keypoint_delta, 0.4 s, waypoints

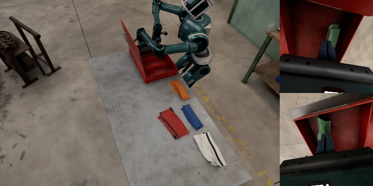R 121 1220 1578, -6 99 15, 34 16 -93, 2. L -28 1220 1524, -5 99 15, -32 -16 93, 2. Base. Camera 1319, -2 78 62, 100 3 0

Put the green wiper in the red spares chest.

R516528460487488534489497527 L517528459490491527487494537 B500500500
